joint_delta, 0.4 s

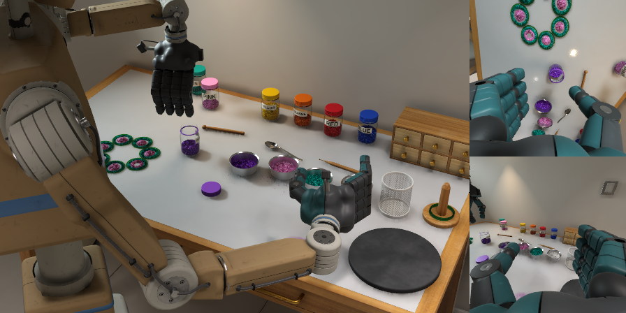R joints 22 2 65 93 -57 -8, 634 26 240, 46 89 -3, 89 -46 7, 119, tips 0 -74 180, 43 71 183, 14 71 183, -14 71 183, -43 71 183. L joints 2 64 93 -114 93 63, 395 560 203, 0 -4 -100, 50 86 -3, 89, tips 0 59 181, 43 -56 184, 14 -56 184, -14 -56 184, -43 -56 184. Torso joints 631. Camera 56 -1201 1228, 22 79 -57, 96 -28 -2

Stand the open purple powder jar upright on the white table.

done
